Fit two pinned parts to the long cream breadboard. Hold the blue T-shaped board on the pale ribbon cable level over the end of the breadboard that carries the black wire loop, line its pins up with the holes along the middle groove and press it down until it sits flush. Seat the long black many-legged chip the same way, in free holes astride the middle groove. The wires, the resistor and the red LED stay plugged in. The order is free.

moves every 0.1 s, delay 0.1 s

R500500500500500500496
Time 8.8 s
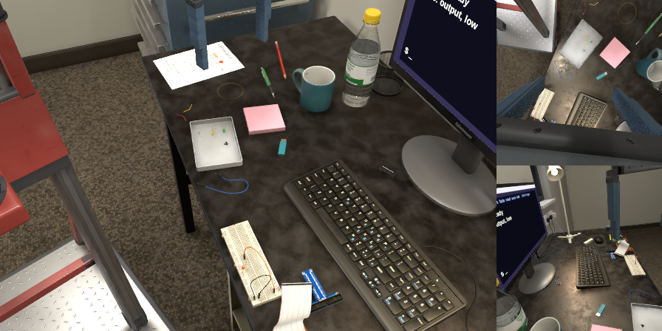C547 R489617428500600500576500564128e391537391

R502502495500498500500
R505505488500495500486
R510510478500491500500
R515516469500487500481
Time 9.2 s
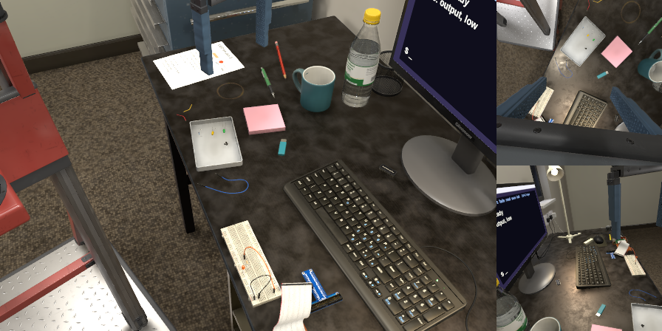C547 R491618425500600500573500569114e391537391

R518519461500485500500
R520521457500483500488
R520522455500482500500
R521522455499482499489
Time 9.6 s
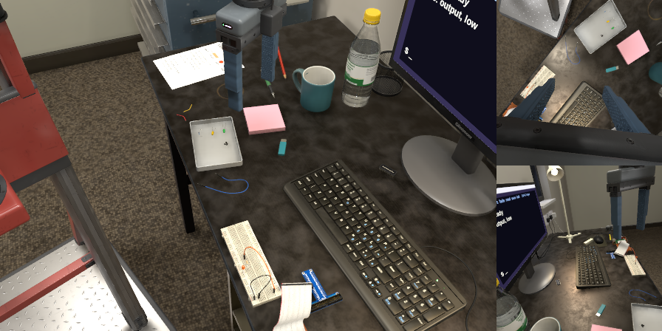C547 R499627407500600501554500584090e396539388

R521521455499482499500
R521521455499482500488
R521522455499482500500
R520522456500482499489
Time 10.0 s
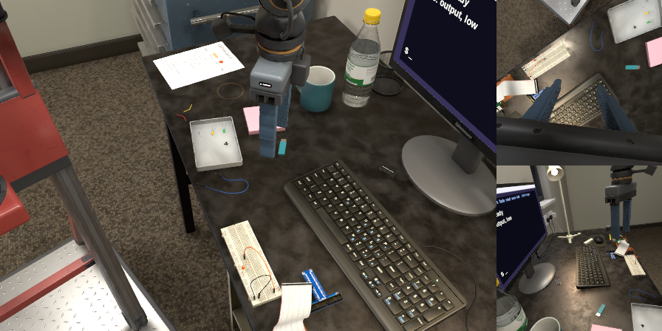C547 R507636390500600500532500595067e404542383

R520522455500482499500
R521521455499482499489
R521522456499481500500
R521522456499481499488
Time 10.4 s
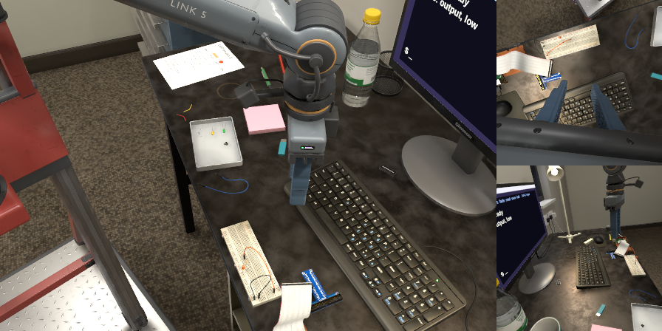C547 R517647368500600501501499600045e415546377

R521522455499482499500
R520521455500482499492
R519525459500484500500
R516530465499486500500
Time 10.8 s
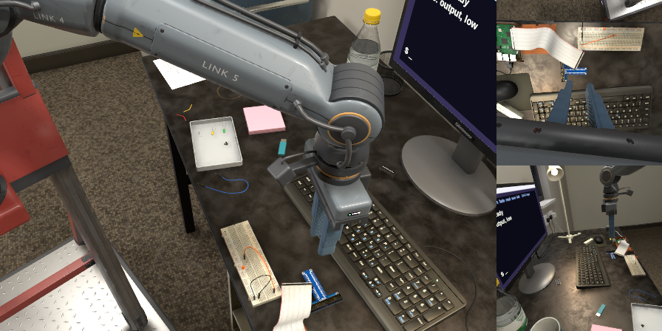C547 R525655350500600501476499597025e426554369

R511535476499490499500
R505537489499495499500
R502532497
R501523500
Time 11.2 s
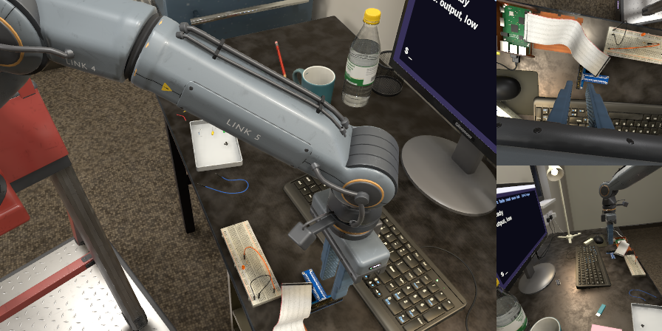C547 R530672339500600500462500592025e434562363

R500513500
hold
hold
hold
hold
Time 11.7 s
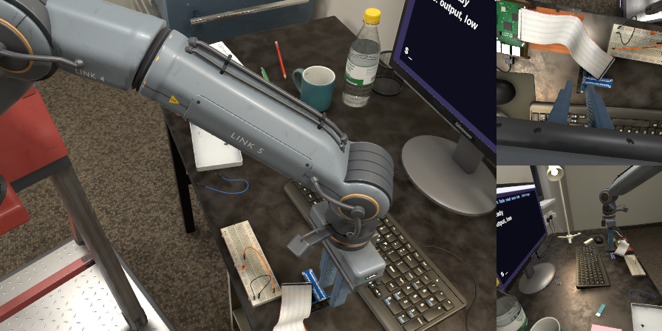C547 R530677339500600500462500592025e436564363

R499505500500500500497
R499511500500500500494
R499514500
R499514501
R499513501
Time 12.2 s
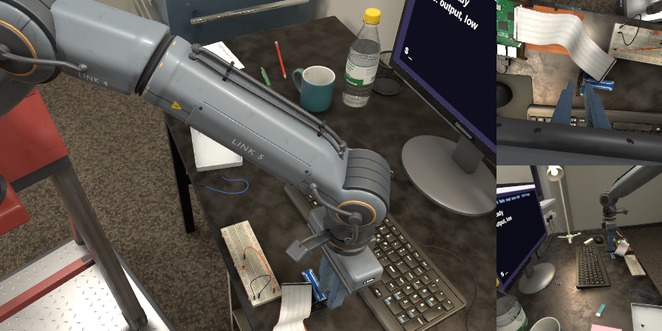C547 R530680339500600500462500592019e437565363

R499511500
R500506500
hold
hold
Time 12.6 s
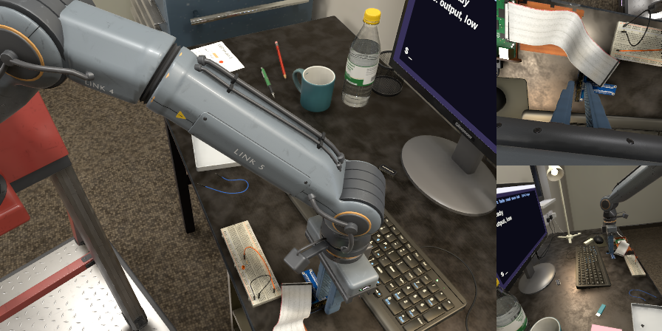C547 R530685339500600500462500592019e438567362

R500499500500500500493
hold
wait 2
R500500500500500500495
hold
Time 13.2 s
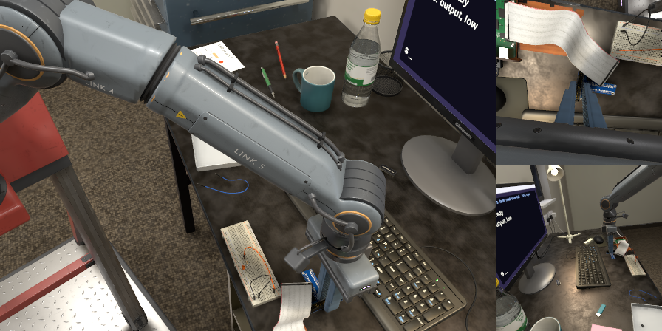C547 R530685340500600500462500592012e438567363

R500500500500500500497
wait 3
R504500500
R508499500
R511499499
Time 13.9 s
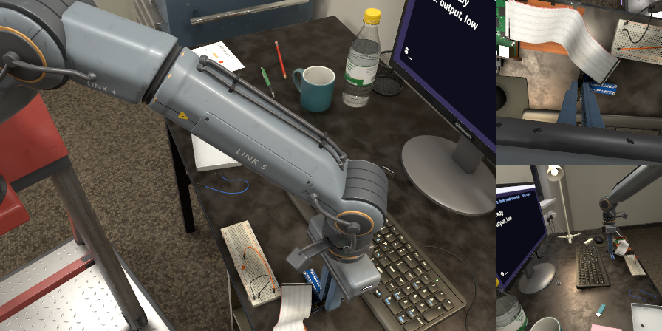C547 R531685340500600500462500592008e439567363

R512500496
R510501495
R507501495
R504501497
